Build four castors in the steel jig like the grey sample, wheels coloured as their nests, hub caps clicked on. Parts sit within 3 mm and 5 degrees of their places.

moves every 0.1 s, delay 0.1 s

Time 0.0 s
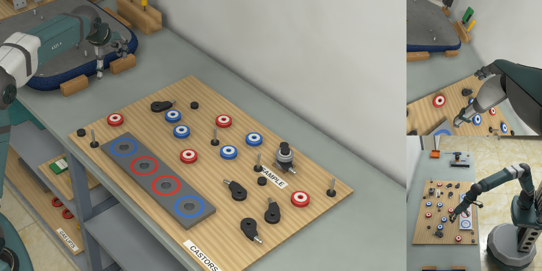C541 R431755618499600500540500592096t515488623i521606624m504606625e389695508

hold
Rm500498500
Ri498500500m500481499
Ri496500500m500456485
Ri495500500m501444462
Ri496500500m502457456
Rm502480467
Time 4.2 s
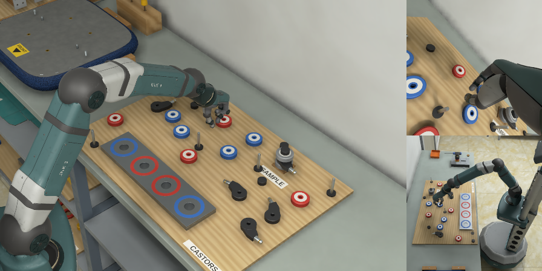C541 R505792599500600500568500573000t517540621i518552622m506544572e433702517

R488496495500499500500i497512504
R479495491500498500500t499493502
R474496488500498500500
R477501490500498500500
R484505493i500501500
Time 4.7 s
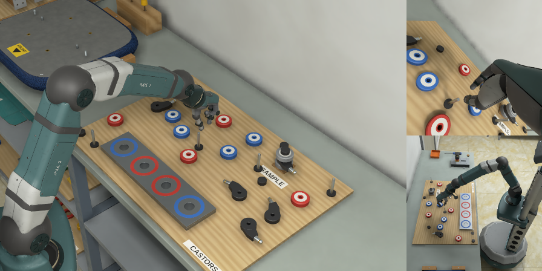C541 R496790595500600500567499574009t515529624i515563625m506544574e428698513

R492506497
hold
hold
hold
R500509501
R500518501
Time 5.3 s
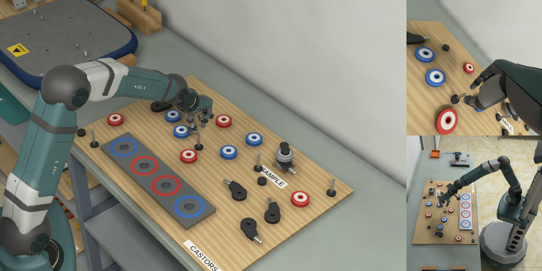C541 R493792594500600500566500575010t515529624i515564625m506544574e426696511

R500523500
R500521500t500505500i500495500
R500515500
R500510500t500505500i500495500
Rt500505500i501494500
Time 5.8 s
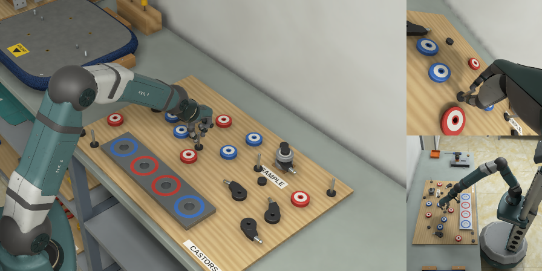C541 R493801594500600500566500575005t515532624i515560626m506544574e429699515

Rt500504500i501495500
Rt500504500i501494500
Rt500501499i500498499
R500499500t501505498i501494498m500500499
R498493500500499500500t501509497i501491496m500500497
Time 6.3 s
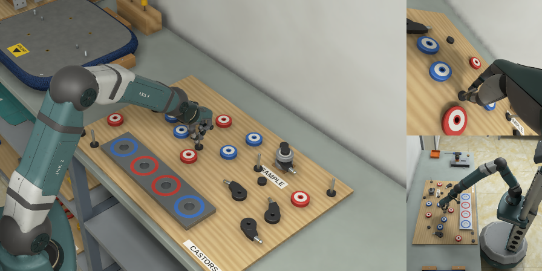C541 R493802594500600500566500575000t515536625i516556626m506544574e429699515

R494485500t501511496i501490496
R484481499500498500500t501511497i502490496m500500497
R473483498500496500500m500500497
R460488498500494500500t501510497m500500497
R452493497500493500500m500500497
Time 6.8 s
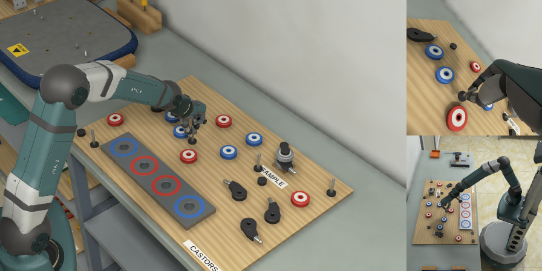C541 R487796593500600500564500577000t515537624i517555625m506544570e424696511

R448495497500492500500
R447495498499491501500m500500497
R446495498499490501500
R447496499500490501500
R448496499500490501500m500500497
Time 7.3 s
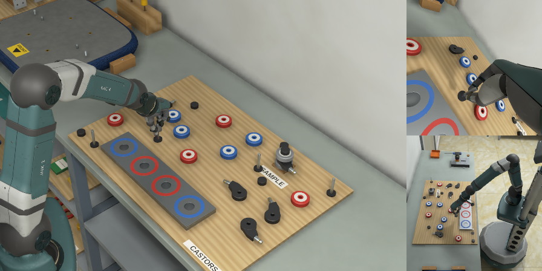C541 R462793591501600500551500586000t515537624i517555625m506544566e412690503

R452496499500491501500
R462497499500493501500
R473498500500495501500t502510497m500501499
R485499501500497500500
hold
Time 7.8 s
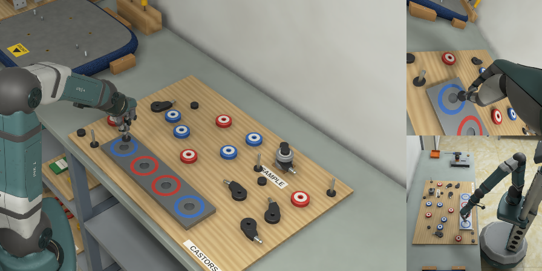C541 R441791590500600500539500592000t515537624i517555625m506544563e405687496

R498499500
hold
R499501500
R500507501
R501514501
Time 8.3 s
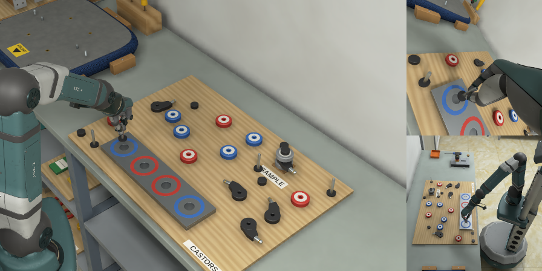C541 R439791590500600500538500593000t516537624i517555625m506545563e405687496

R501516501
R500515500
R500511500500500500500
R500509499t501508498i501493498
R500506500t500503499i500498499
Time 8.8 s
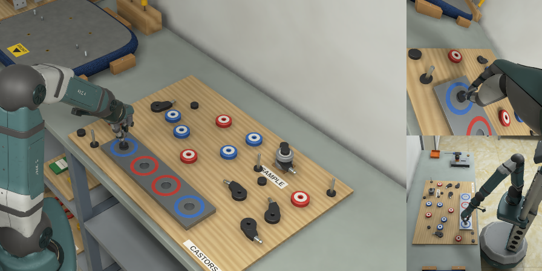C541 R439799591500600500538500593000t516537624i517555625m506545563e407688501

R500504500t500499500i500501500
Rt500496500i500503500
Rt500495500i500504500
Rt500493500i499507500m500498503
Rt500496500m500497505
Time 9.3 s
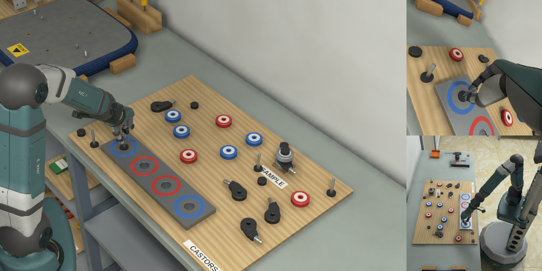C541 R439800591500600500538500593003t515534624i517558626m506545563e407689501

Rt500498500m500500506
R500498499i499502500m500500504
R500490499m500500503
R499481500m500500502
R497473501m500500502
